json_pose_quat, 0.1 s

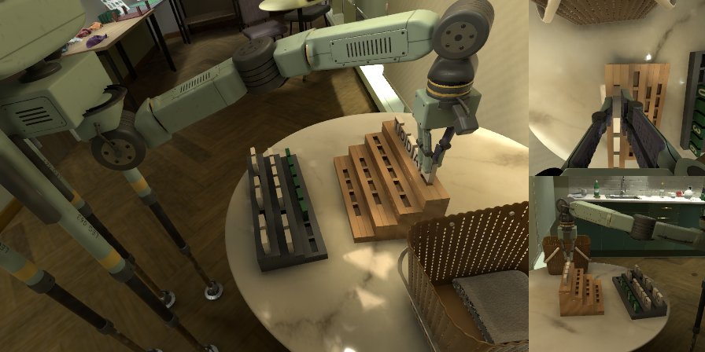R 880 -141 930, 0 0 -100, -100 7 0, 11. Base. Camera 596 -577 1346, -9 75 -65, 98 -6 -19
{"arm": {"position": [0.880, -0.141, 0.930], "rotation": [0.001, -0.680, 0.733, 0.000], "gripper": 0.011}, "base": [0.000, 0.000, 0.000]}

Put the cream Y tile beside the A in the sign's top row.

{"arm": {"position": [0.879, -0.142, 0.918], "rotation": [0.001, -0.681, 0.732, 0.000], "gripper": 0.000}}
